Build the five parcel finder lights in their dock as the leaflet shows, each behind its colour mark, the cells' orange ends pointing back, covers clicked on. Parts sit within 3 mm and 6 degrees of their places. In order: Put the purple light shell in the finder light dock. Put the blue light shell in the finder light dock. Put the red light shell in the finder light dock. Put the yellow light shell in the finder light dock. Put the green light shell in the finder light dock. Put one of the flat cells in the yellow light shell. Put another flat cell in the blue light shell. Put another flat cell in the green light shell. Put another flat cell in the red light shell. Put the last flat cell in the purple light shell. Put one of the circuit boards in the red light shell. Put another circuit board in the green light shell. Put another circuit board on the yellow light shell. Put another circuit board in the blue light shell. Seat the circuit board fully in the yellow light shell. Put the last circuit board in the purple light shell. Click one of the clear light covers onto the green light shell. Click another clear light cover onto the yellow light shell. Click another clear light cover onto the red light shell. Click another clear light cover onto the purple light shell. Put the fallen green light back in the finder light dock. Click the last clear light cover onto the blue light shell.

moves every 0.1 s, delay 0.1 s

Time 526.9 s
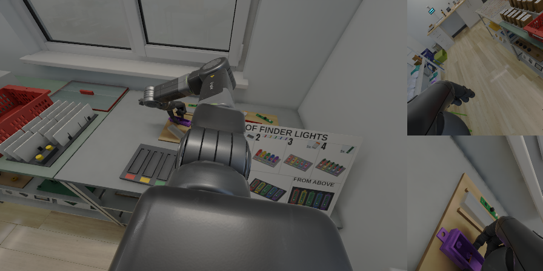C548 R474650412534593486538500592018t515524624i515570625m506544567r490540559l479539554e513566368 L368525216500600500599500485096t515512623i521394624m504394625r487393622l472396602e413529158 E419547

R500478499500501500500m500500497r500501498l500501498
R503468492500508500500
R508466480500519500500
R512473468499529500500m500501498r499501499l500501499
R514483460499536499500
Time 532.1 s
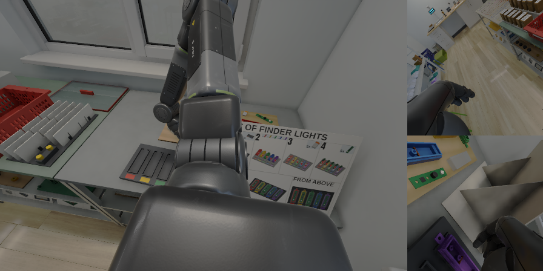C547 R495636347499593463600500498027t515518624i515576625m506544574r490541565l478539558e502520360 L368525217500600500599500485096t515512623i521394624m504394625r487393622l472396602e413529158 E419547

R503499557500461500500r500499501
R511500552501460500500
R523499544501460500500
R532499537501460500500e494485491
R542500531502461500500
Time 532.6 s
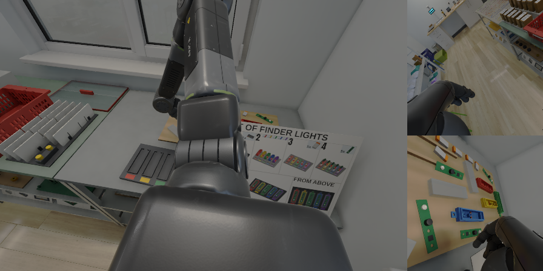C548 R502635374523593470578500562027t515518624i515576625m506544574r490540566l479539559e500517358 L368525217500600500599500485096t515512623i521394624m504394625r487393622l472396602e414529158 E419547

R550501525501462500500
R551506517500466500500
R547513510500472500500
R533520503500481501500
R518522499500490501500
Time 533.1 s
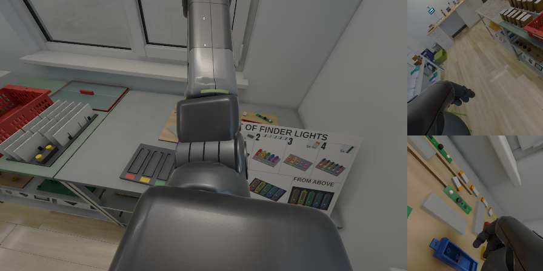C547 R527640385536593489529500596027t515518624i515576625m506544574r490540566l479539559e504518358 L369525217500600500599500485096t515512623i521394624m504394625r487393622l472396602e413529158 E419547

R506515498
hold
hold
hold
hold
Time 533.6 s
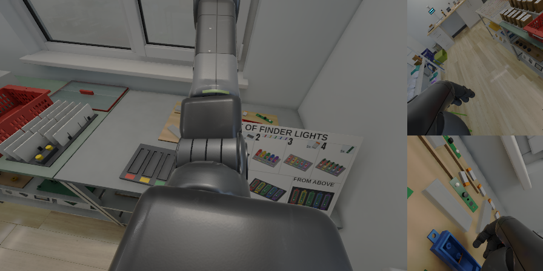C547 R528644385536593490526500597027t515518624i515576625m506544574r490540566l479539559e506521360 L368525217500600500599500485096t515512623i521394624m504394625r487393622l472396602e413529158 E419547

R500503499
R500507499
R500509499
R500508499
R500506499
